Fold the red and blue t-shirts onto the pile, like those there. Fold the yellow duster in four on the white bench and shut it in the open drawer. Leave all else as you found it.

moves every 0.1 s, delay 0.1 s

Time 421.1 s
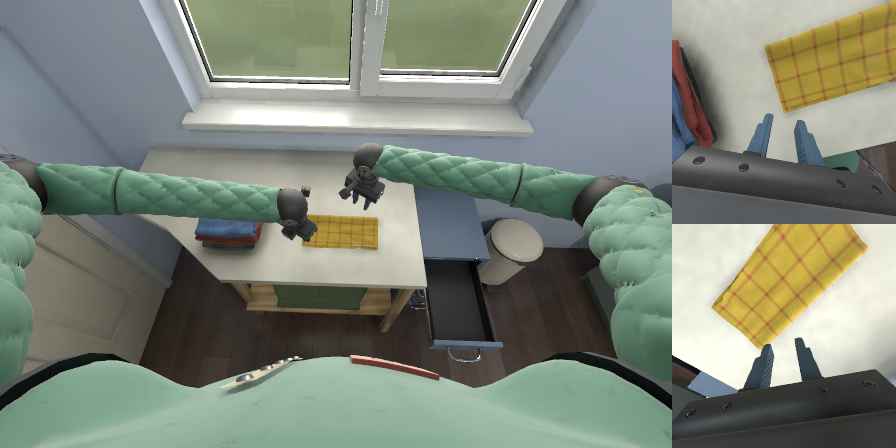C558 R519691391497600505416494554031e631611331 L472693363501598520586509450031e355597329 E500557

R483500501495485497500 L501501500498487496500
R477502500496488498500e471499519 L501502501498489497500
R470507499496489499500 L501505502498490498500
R463509500496489499500 L502508504498490498500
R456512500497490499500 L502510506497491498500
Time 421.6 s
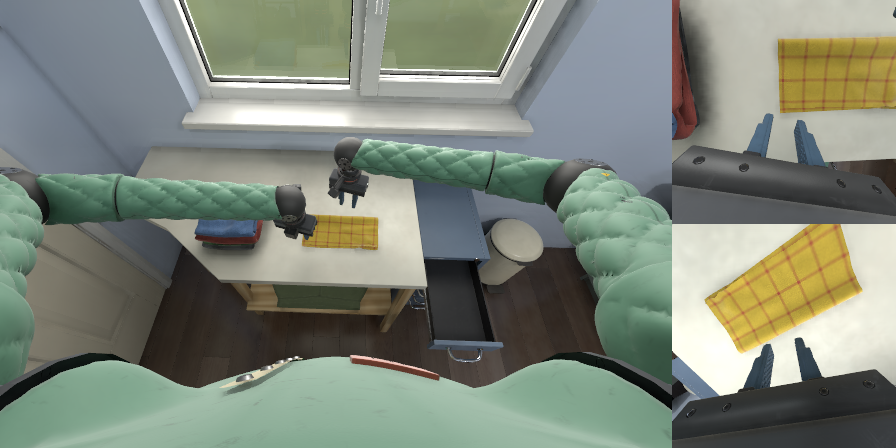C558 R507693392501600496405502530031e617610341 L472695364504599516596501473031e354602326 E500557

R452514500497490500500 L501511506497491498500e508507503
R454514499497490500500 L501511506498491499500e508506503
R457512499497491499500 L503510505499492499500
R466510499498493499500 L503507503499494499500
R475507499499495500500 L502505502499496499500
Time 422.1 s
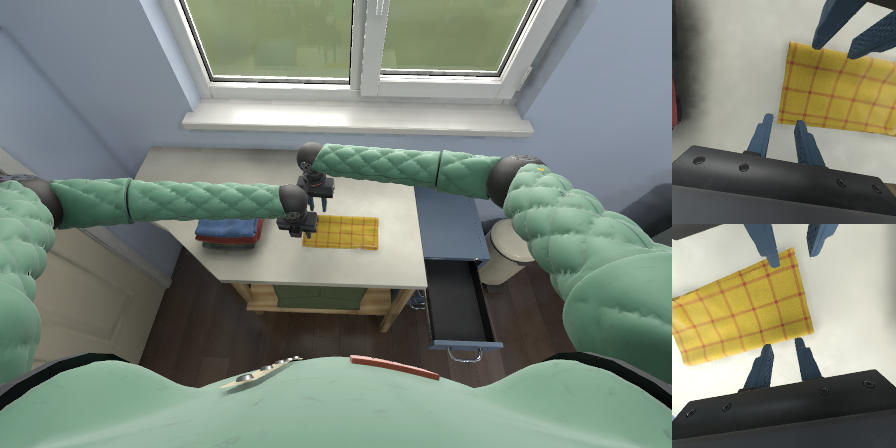C558 R482702392504599489401505511031e592615348 L473702368505599512599497490031e357606325 E500557

R488503499 L501502501
R497499499
hold
hold
hold
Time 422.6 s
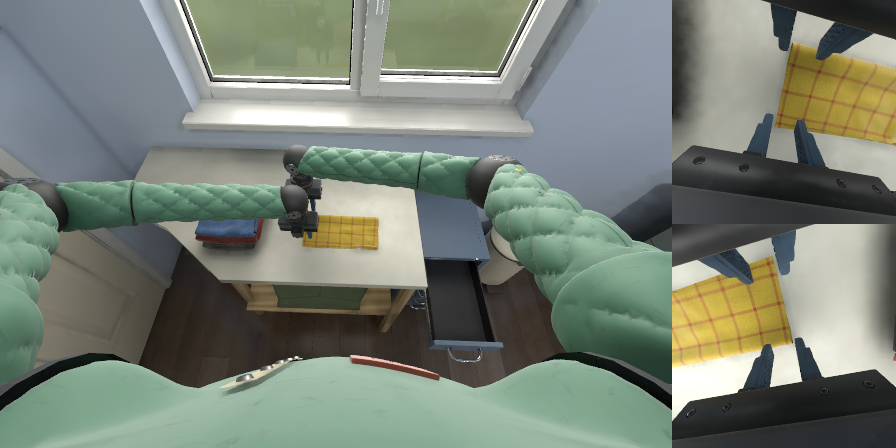C558 R475704392505599488400505507031e585617349 L473704368505599511600496493031e358608325 E500557

hold
R501499499
R502499499
hold
hold
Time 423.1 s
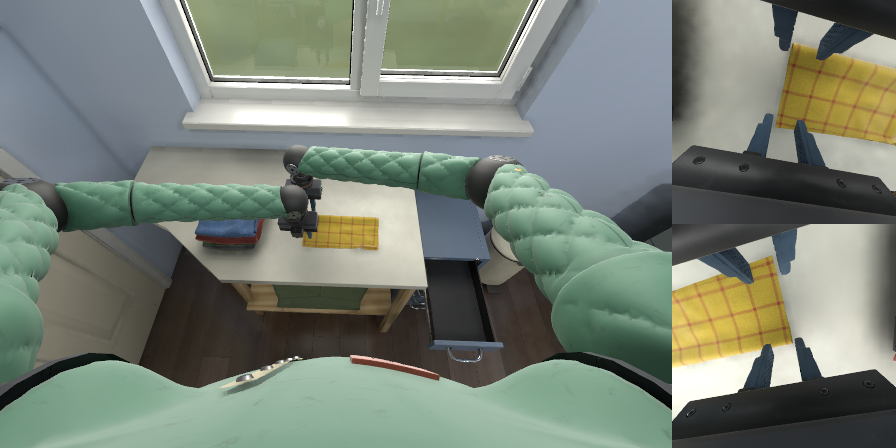C558 R475704392505599488400505507031e585617349 L473704368505599511600496493031e358607325 E500557

hold
R501505499 L501506499
R500512499 L501513499
R500515498 L502515499
R500513498 L502514499
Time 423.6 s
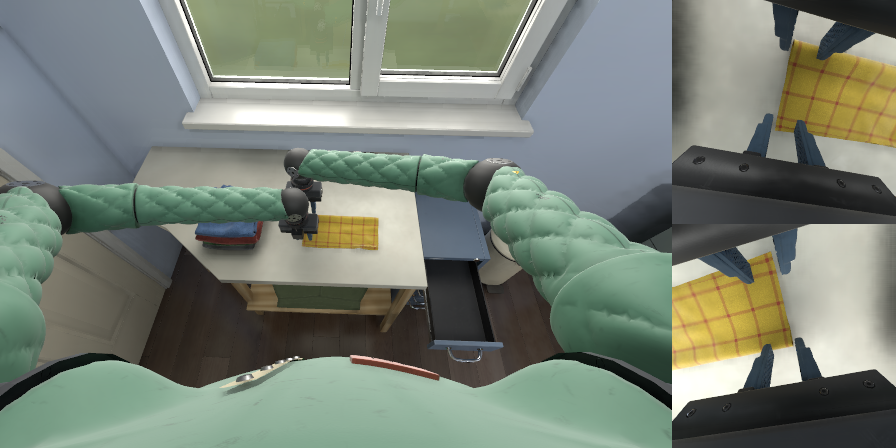C558 R475708392505599488400505507031e584618348 L473708368505599511600496493031e359609325 E500557

R501507498 L501508499
L501501499
hold
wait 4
L502499499
hold
